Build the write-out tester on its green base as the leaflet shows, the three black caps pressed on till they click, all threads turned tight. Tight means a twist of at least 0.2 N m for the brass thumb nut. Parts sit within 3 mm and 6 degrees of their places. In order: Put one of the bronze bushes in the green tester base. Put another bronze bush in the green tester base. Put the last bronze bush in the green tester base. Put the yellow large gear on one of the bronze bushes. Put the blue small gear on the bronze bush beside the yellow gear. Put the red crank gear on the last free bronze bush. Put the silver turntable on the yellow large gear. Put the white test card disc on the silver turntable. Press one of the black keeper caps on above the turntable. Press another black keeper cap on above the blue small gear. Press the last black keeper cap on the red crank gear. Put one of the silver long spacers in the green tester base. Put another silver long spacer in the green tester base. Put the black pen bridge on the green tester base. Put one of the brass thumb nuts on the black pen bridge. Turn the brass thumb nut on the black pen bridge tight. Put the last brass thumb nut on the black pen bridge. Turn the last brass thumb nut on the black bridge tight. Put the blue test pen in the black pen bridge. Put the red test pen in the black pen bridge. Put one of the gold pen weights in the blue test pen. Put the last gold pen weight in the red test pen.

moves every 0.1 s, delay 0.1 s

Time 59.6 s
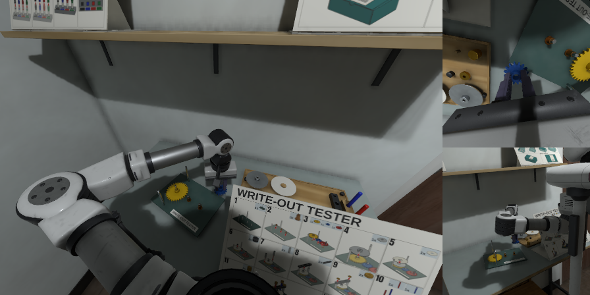C538 R496625344501600501401501490020e425564287

R452498494
R455498494
R461498494
R469498494500501501500
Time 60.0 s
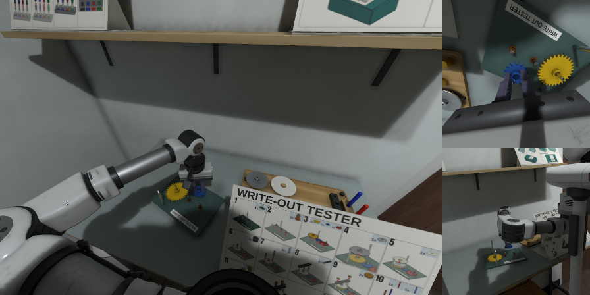C538 R476624342501600501400502491020e418565271

R477499495
R484499497
R490500499
R496500499
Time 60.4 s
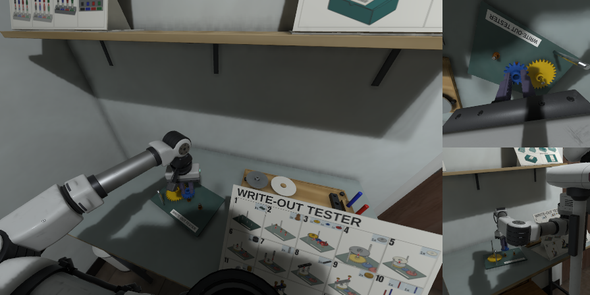C538 R469624340501600501400501492020e417565265

hold
hold
hold
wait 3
R501506501500501500500
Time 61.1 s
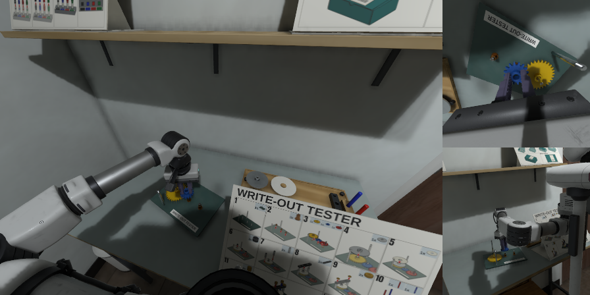C538 R469624340501600501400501492020e417565265

R501511502
R501512502500501499500
R500511500
R500511500
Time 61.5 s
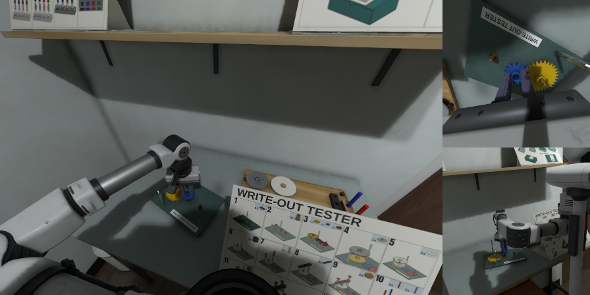C538 R469629341501600501400501493020e417568265

R500511500
R500512500
R500511500
R500510500
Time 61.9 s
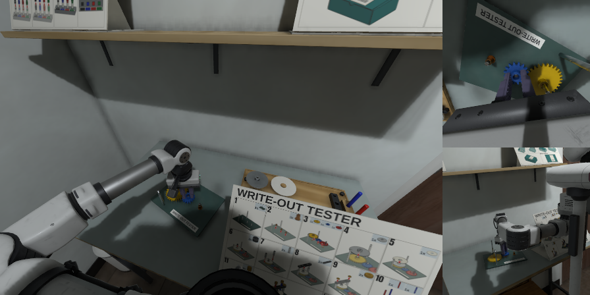C538 R469634341501600501400501493020e416570266

R500508500
R500505500
hold
hold
hold
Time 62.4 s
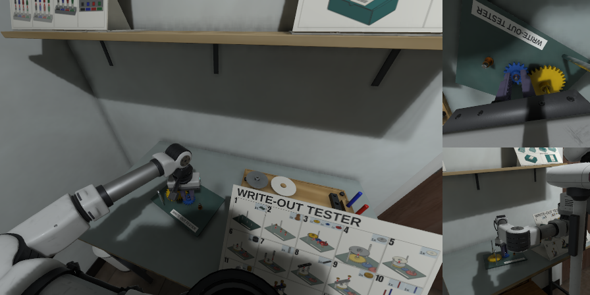C538 R469636341501600501400501493020e416571266

hold
R500502500500500500512
hold
hold
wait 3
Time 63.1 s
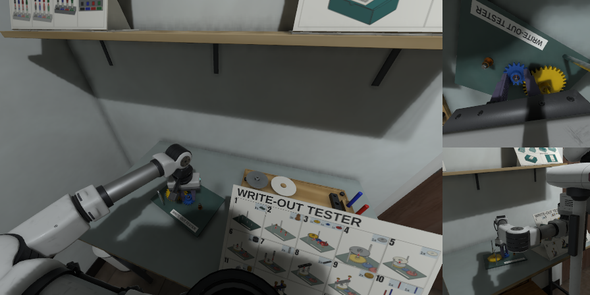C538 R469636341501600501400501493032e416571266

R500494500
R500484500
R501471500
R504458500
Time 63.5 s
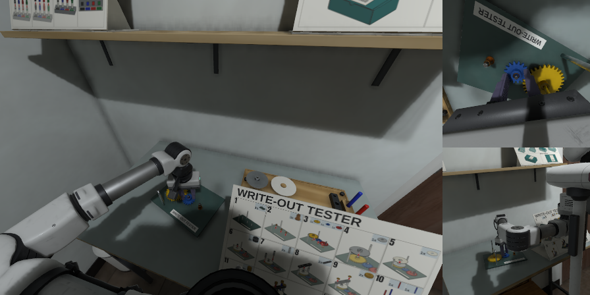C538 R469632341501600501400502493032e417568265

R508451499
R514451498
R522456497500496500506
R531462495500490500500
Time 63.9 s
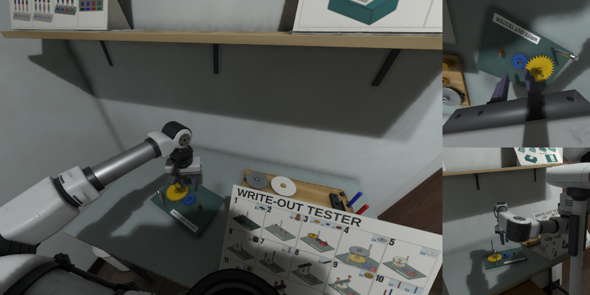C538 R474611340501600501400501492032e419557267

R540473493499486500500
R547486493499485500500
R551495493500486500500
R551500492500486499500e515496534
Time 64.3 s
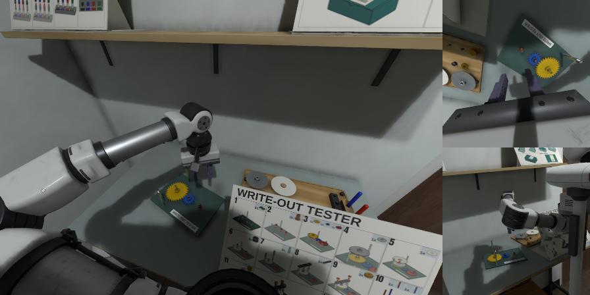C538 R492601337500600501404501472038e425547277

R551502491500486499500e517499537
R551503492500486499500e521501540
R552503492500486499500e525501541
R552502492500486499500e528505543
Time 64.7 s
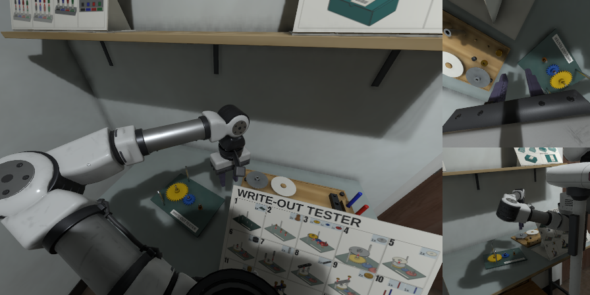C538 R514602333501600501412501453038e434547295

R551502491500487500500e532503542
R551502492500487500500e537498539
R551502492500486499500e539503538
R551502492500486499500e541502535
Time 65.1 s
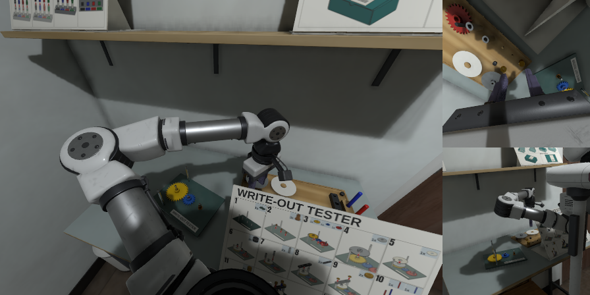C538 R537603330500600501423501436038e450548313

R551503492500486499500e545503533
R551502492500486499500e547505530
R551504491500486499500e549500524
R550507492500485500500e550498520
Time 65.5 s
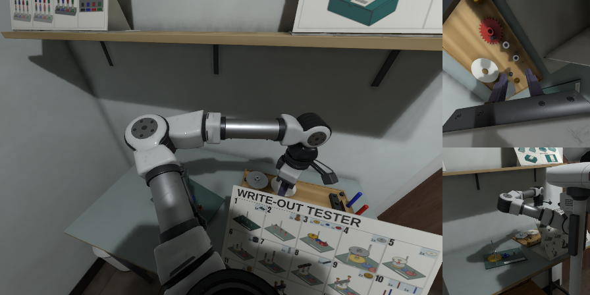C538 R559604326501600500439501421038e471548326

R546513492500486500500e547511520
R541520493500489499500e540517517
R530525495500492499500e530514511
R518526497e518512507
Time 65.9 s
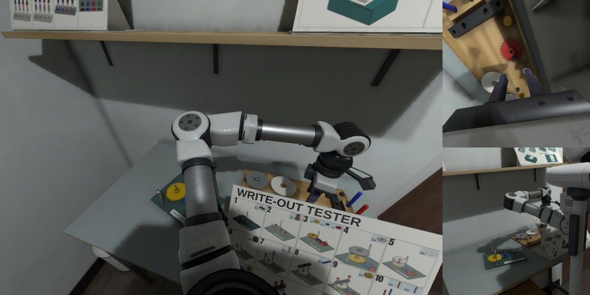C538 R578611322500600500455500411038e489553333

R509522499
R504516500
R501510500
hold
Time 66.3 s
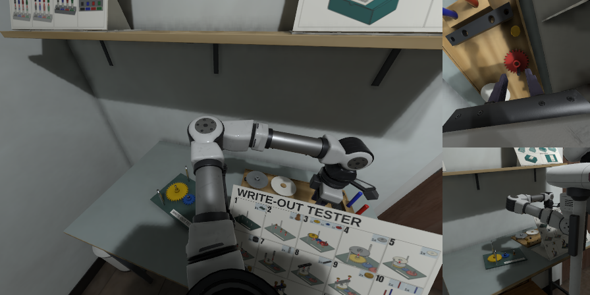C538 R582619322501600500457500410038e492556334

hold
hold
hold
hold
R500509500
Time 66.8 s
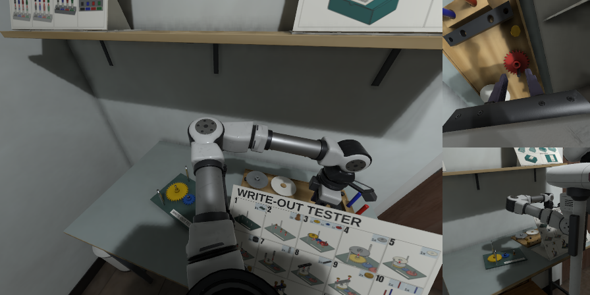C538 R582620322501600500456500410038e492556334

R499519500
R499524499
R500524500
R500524500
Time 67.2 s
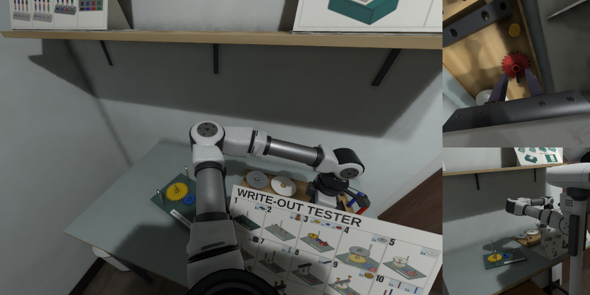C538 R582629322501600500456500410038e492561335

R500522500
R500516500
R500511500
R500506500
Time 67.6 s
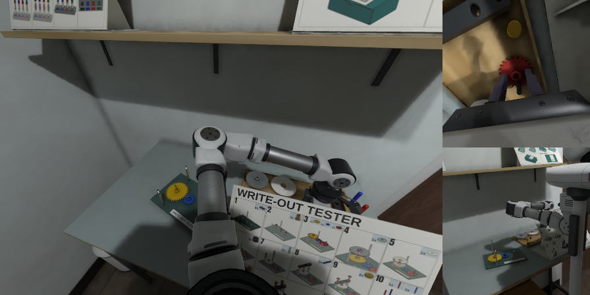C538 R582637322501600500456500410038e493564336

hold
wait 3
R500500500500500500462
hold
hold
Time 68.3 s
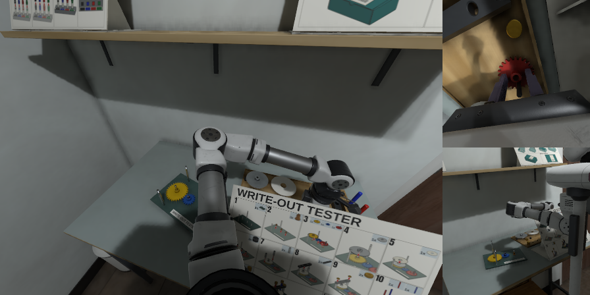C538 R582637322501600500456500410036e493565336

hold
hold
hold
R500494500
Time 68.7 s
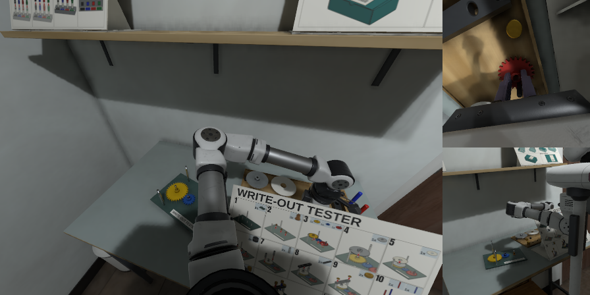C538 R582637322501600500456500410021e493565336

R500484500
R500470500
R500457500
R498450500
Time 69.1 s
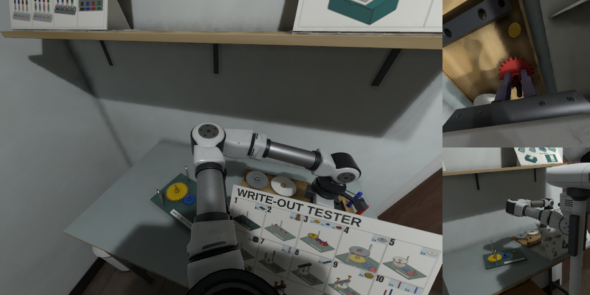C538 R582625322501600500456500410021e492558335

R494448501
R483458502500489500500
R467476503500471500500
R455493504499458500500e454492485
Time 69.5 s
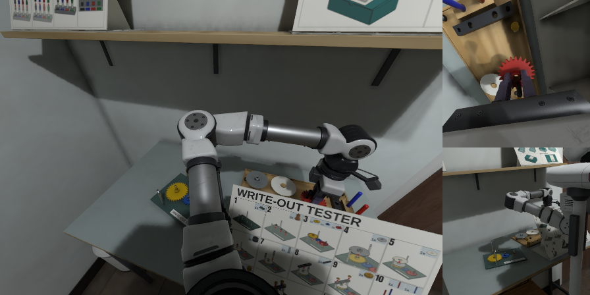C538 R574608323501600500475501403021e483549330

R449504505499455500500e449509486
R447509505500456500500e448509481
R447510505500456501500e449500474
R447509505500456501500
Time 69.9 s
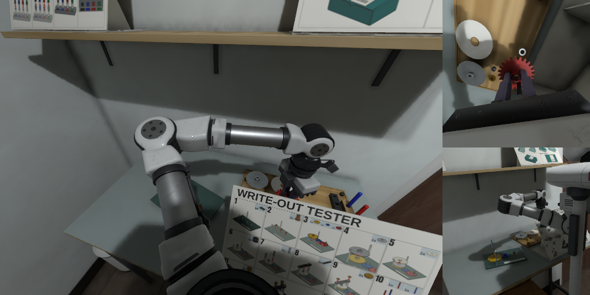C538 R551611325501600500542500409021e460551321

R447510505500456500500
R447510505499456500500
R447510505499456500500
R447510505500456500500
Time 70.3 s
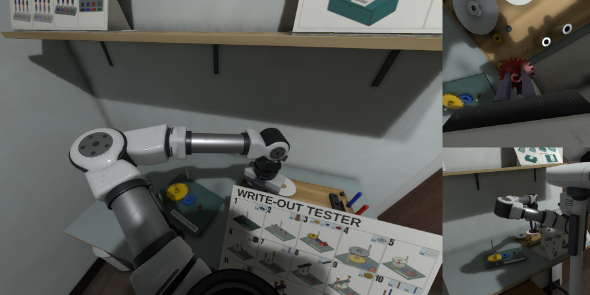C538 R528615327501600500589499455021e440549303

R447509505500456501500e464506456
R447509505500456501500e467517459
R448510505500456500500e472513457
R449510505500457500500e479502456
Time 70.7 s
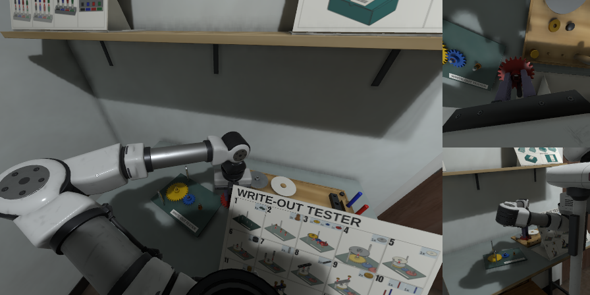C538 R505619329501600501598499520021e426553284

R451509505500460500500e485498459
R457508504500464501500e489499467
R465506503500470501500e493499475
R473505502500478500500e496499481
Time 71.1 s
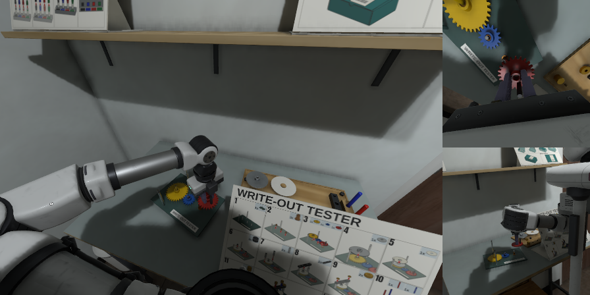C538 R486623331501600501573499568021e421553269

R482503502500485500500
R490502501500492500500
R496500501500497500500
R499500500
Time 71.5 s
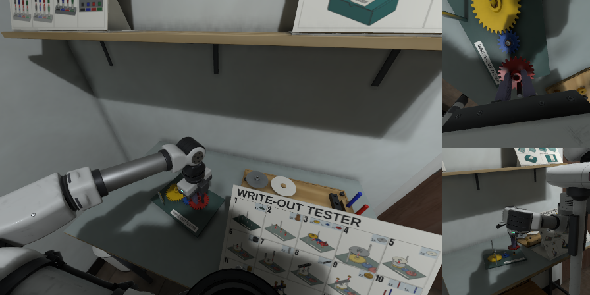C538 R481624332501600501562499579021e420553265

hold
R500500500
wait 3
R501506500
R501512501500500501500
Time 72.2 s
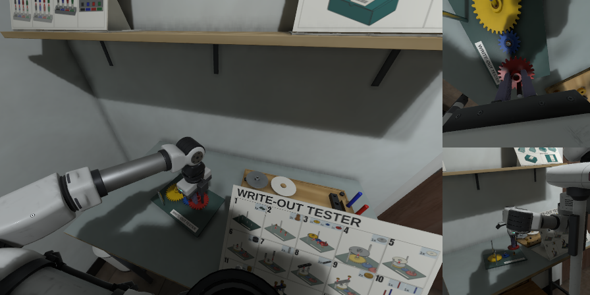C538 R481625332501600501562499579021e420553265

R501513501
R500512500
R500511499
R500512500
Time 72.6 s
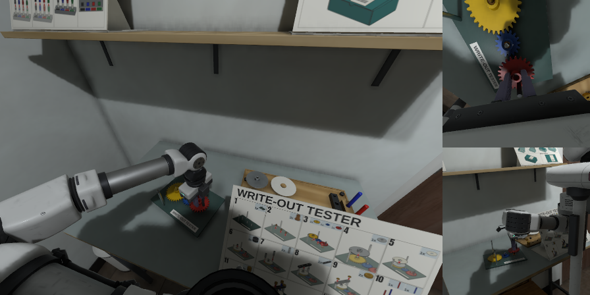C538 R481630332500600501562499579021e420555267

R501512500
R500511500
R500510500
R500508500
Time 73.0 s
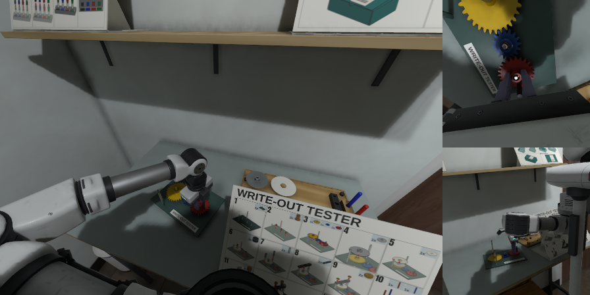C538 R481635332500600501562499579021e419557268

R500505500
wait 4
R500501500500500500511
hold
hold
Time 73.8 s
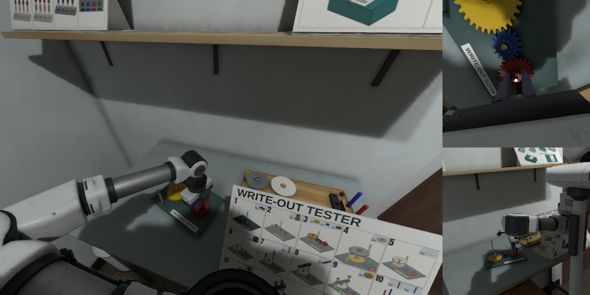C538 R481636332500600501562499579021e419558268

hold
hold
hold
R500494500
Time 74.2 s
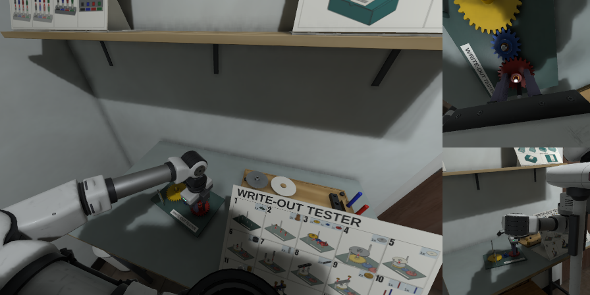C538 R481636332500600501562499579032e419558268

R500485500
R500472500
R501460500
R506460503500508500512
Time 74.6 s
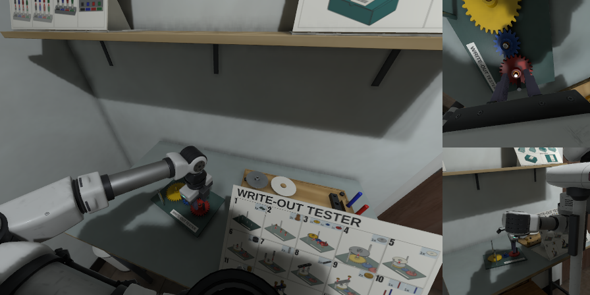C538 R481628332500600501562499578032e420552266

R514472508499521500500
R522486512499533500500e505506526
R527496514500541500500
R528501515500545500500
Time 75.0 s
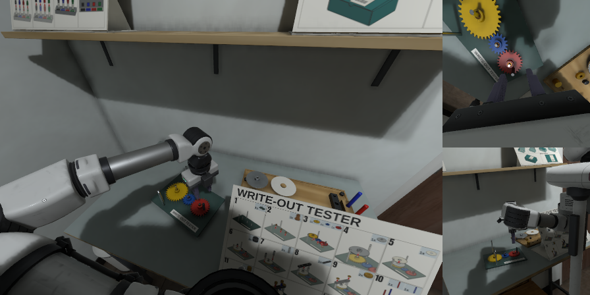C538 R488617336500600501586499551044e423552275

R529503516500547500500
R530505516500547500500
R531505516500547500500
R531505516500547500500
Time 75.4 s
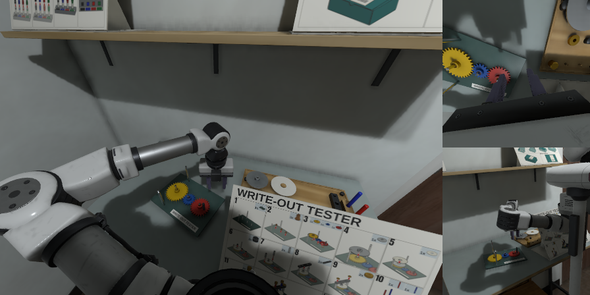C538 R501618342500600500599500483044e428558291

R530504516500548500500
R530504515500547500500
R530504516500547500500
R531505516500547500500
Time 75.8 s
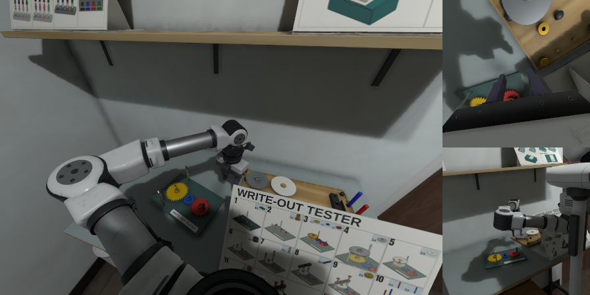C538 R515620349500600500563500422044e437562305

R530505515500547500500
R530504515500547500500
R530504516500547499500e525512524
R529504516500546499500e524514522
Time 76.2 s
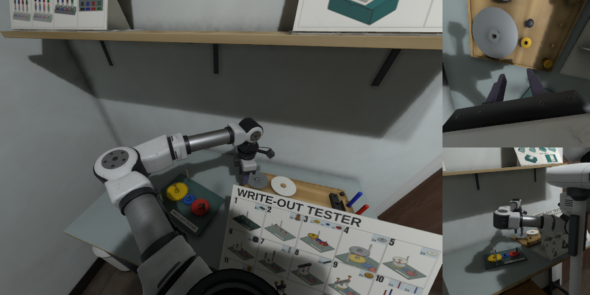C538 R528622356500600500497500400044e448567317

R527504514500543500500
R524504512501537500500
R519503510501530500500
R514502507500522500500
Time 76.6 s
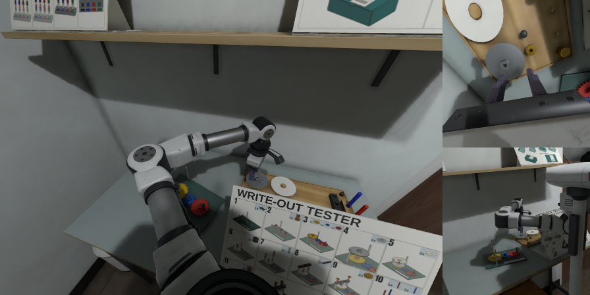C538 R539624362501600500440500420044e457570324

R510501505500515499500
R506501503500509499500
R503500501500504500500
hold
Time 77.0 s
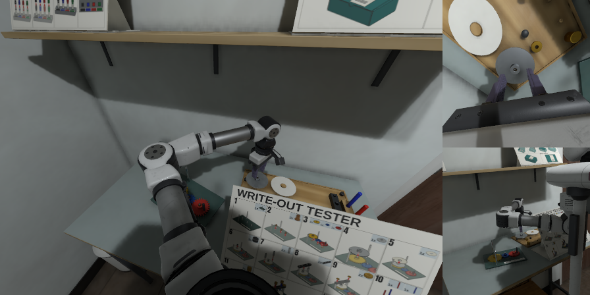C538 R543625364501600499425501434044e460571326

hold
hold
hold
R500507501
R500515501
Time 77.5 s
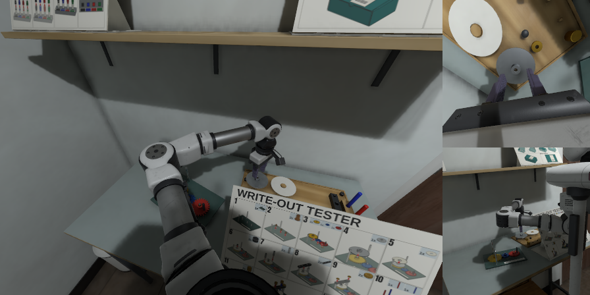C538 R543626364501600500425500434044e460572326

R500518501
R500517501501500500500
R500513500
R500509500
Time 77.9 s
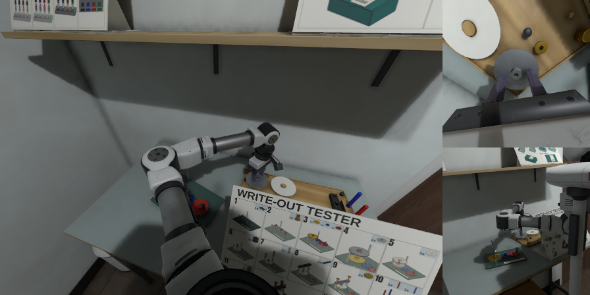C538 R543633364501600500425501434044e460575326

R500505500
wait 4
R500500500500500500460
R500500500500500500460
R500500500500500500460
hold
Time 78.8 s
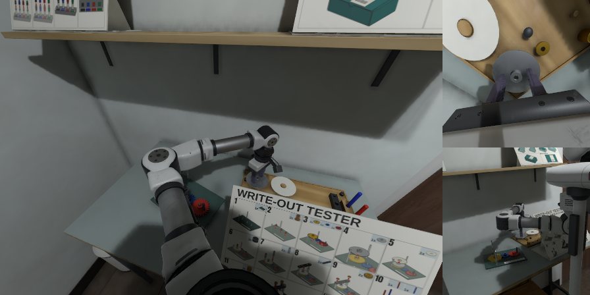C538 R543634364501600500425501434044e460575326

hold
R500500500500500500470
hold
hold
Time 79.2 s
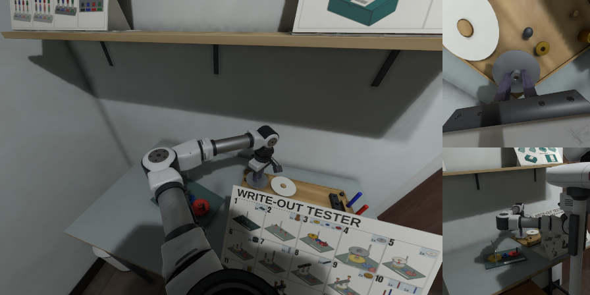C538 R543634364501600500425501434023e460575326

R500494500
R499485500
R492476494500501500500
R480472484499503500500
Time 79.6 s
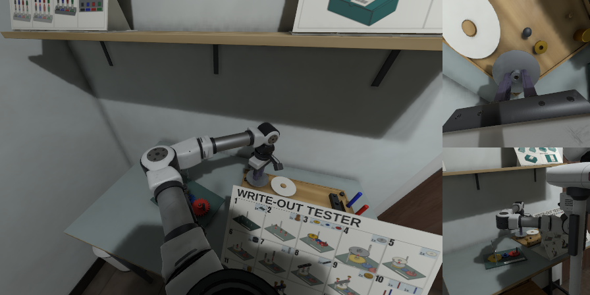C538 R541628363501600501425501434023e458572325

R470476475499506500500
R463485470500509500500
R459493468500510500500
R457498469499510500500e461506464
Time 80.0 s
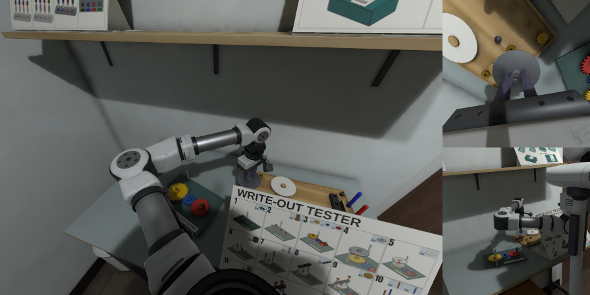C538 R526621351501600501418502443023e443569313

R455500472499509500500e463509461
R452500478499508500500
R450500485499508500500
R448501491499508501500
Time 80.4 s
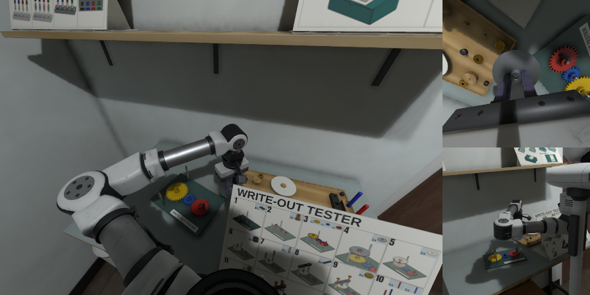C538 R506620342502600501411502455023e428572295

R447501497500509501500
R447500502500511500500
R448499506500512500500
R448500509500511501500
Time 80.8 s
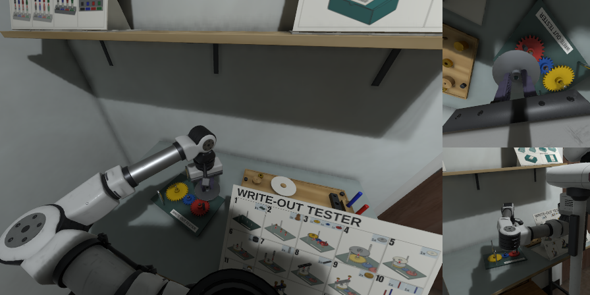C538 R483621342502600500405502469023e419576278

R450500511500510501500
R453500512500510501500
R459500512500508500500
R467500510500506500500
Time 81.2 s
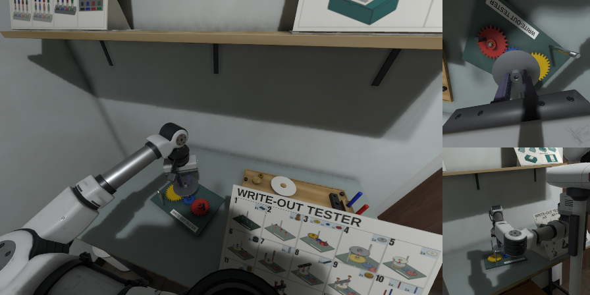C538 R462621347502600500401502483023e417577270

R476500508500505501500
R483500506501503501500
R490499504
R496499501500501500500
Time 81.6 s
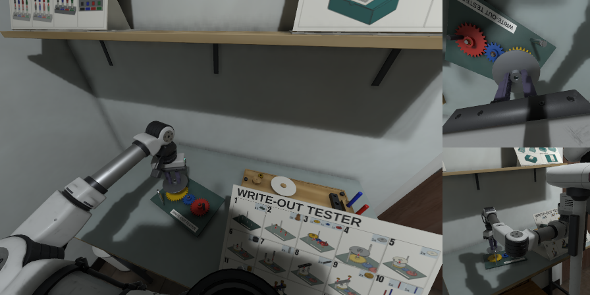C538 R454621350501600501401501488023e417577268

hold
R501500500
hold
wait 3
R500505500
